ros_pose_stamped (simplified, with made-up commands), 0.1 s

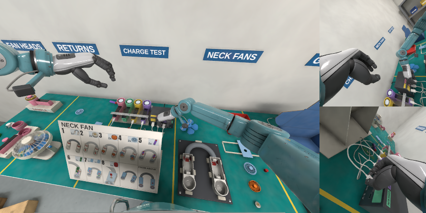R 505 -23 53, 6 1 -100, 16 99 2, 10, tips 18 33 124, 21 58 125, 3 57 124. L 457 183 403, 28 -41 -86, -49 71 -50, 21, tips 15 -29 124, 21 -65 126, 4 -65 125. Base. Head 0 46. Camera 132 0 608, 70 0 -72, 0 -100 0
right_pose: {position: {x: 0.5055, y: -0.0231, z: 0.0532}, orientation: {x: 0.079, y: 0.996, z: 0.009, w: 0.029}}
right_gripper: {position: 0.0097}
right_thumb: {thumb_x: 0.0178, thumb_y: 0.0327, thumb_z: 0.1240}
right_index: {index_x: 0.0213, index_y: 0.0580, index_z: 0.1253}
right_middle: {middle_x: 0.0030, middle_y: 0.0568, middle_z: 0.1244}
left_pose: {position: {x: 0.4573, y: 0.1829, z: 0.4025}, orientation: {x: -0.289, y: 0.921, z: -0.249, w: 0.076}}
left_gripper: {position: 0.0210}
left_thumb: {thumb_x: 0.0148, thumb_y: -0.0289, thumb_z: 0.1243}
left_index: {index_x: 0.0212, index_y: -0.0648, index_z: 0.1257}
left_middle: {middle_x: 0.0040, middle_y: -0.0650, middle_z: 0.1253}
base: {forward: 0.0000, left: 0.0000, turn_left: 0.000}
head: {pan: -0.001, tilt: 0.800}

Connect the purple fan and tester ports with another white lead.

right_pose: {position: {x: 0.5139, y: -0.0263, z: 0.0502}, orientation: {x: 0.065, y: 0.997, z: 0.001, w: 0.043}}
right_gripper: {position: 0.0000}
right_thumb: {thumb_x: 0.0198, thumb_y: 0.0737, thumb_z: 0.1020}
right_index: {index_x: 0.0193, index_y: 0.0300, index_z: 0.1103}
right_middle: {middle_x: 0.0044, middle_y: 0.0444, middle_z: 0.1179}
left_pose: {position: {x: 0.4591, y: 0.1829, z: 0.4017}, orientation: {x: -0.289, y: 0.921, z: -0.249, w: 0.076}}
left_thumb: {thumb_x: 0.0150, thumb_y: -0.0290, thumb_z: 0.1243}
left_index: {index_x: 0.0212, index_y: -0.0648, index_z: 0.1258}
left_middle: {middle_x: 0.0040, middle_y: -0.0648, middle_z: 0.1252}
head: {pan: 0.000, tilt: 0.797}
